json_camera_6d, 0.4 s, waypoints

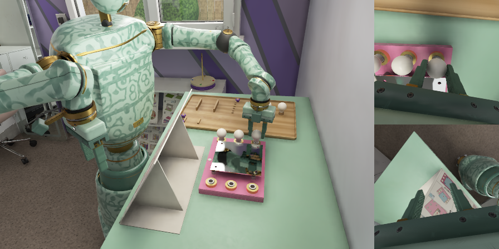R -222 87 668, 7 84 54, -72 -34 61, 53. L 269 36 1062, 5 85 53, 90 19 -39, 38. Base. Camera 700, -7 -84 -54
{"right": {"position": [-0.222, 0.087, 0.668], "rotation": [-0.693, 0.429, -0.579, -0.718, -0.336, 0.610], "gripper": 0.053}, "left": {"position": [0.269, 0.036, 1.062], "rotation": [0.434, -0.495, 0.753, 0.899, 0.188, -0.394], "gripper": 0.038}, "base": [0.000, 0.000, 0.000]}

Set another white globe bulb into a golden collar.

{"right": {"position": [-0.222, 0.087, 0.668], "rotation": [-0.693, 0.429, -0.580, -0.718, -0.336, 0.610], "gripper": 0.053}, "left": {"position": [0.269, 0.038, 1.062], "rotation": [0.972, -0.172, 0.161, 0.226, 0.494, -0.839], "gripper": 0.028}, "base": [0.000, 0.000, 0.000]}
